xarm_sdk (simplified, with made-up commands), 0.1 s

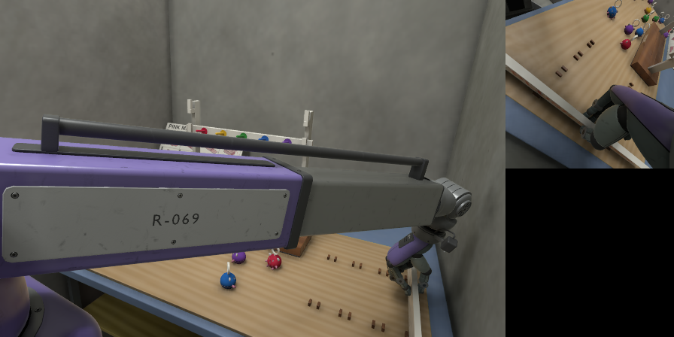R 708 -374 57, 11 -40 -91, -4 91 -40, 10, tips 15 35 122, 23 59 122, 6 59 124, -8 28 65, -17 31 57. Base. Camera 3 -328 515, 84 46 -30, 49 -87 4
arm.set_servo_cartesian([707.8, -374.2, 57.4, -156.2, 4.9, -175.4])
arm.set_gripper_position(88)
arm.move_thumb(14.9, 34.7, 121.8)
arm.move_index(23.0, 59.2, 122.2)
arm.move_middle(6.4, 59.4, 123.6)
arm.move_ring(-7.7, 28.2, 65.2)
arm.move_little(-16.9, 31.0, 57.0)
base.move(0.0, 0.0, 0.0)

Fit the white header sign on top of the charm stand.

arm.set_servo_cartesian([707.3, -371.8, 92.1, -156.2, 5.5, -175.9])
arm.set_gripper_position(0)
arm.move_thumb(16.0, 47.1, 116.7)
arm.move_index(22.5, 55.7, 121.5)
arm.move_middle(5.3, 50.5, 119.4)
arm.move_ring(-7.8, 28.2, 63.9)
arm.move_little(-16.2, 30.5, 58.4)
base.move(0.0, 0.1, 0.0)
